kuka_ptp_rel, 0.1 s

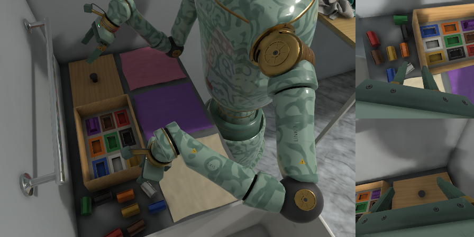R joints 28 3 0 131 143 118 142, 553 -251 177, 76 0 -65, 0 -100 0, 110. L joints 53 63 -51 124 81 -85 54, 495 260 99, 39 -19 -90, -42 -91 1, 37. Torso joints 227. Base. Camera 503 583 782, -21 -55 -81, -94 35 -1

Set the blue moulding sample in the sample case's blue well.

L: PTP_REL {A1 -1.96, A2 2.22, A3 0.22, A4 0.73, A5 -2.15, A6 1.50, A7 3.38}
